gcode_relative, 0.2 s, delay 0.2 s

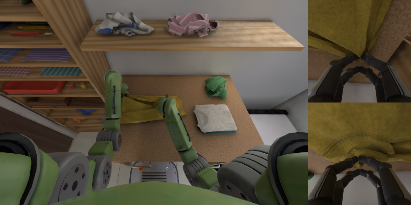R 534 -80 848, 64 -7 -77, 10 100 0, 0, tips 18 -9 144, 18 5 143, -18 5 143, -18 -5 143. L 605 225 845, 34 4 -94, -12 99 0, 0, tips 18 9 147, 18 -6 147, -18 -5 144, -18 5 144. Base. Head 0 57. Camera 103 0 1502, 54 0 -84, 0 -100 0

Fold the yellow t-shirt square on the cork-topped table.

T2 G91 G1 X10.7 Y2.7 Z-5.6 A0.0 B0.9 C0.0 S0.0
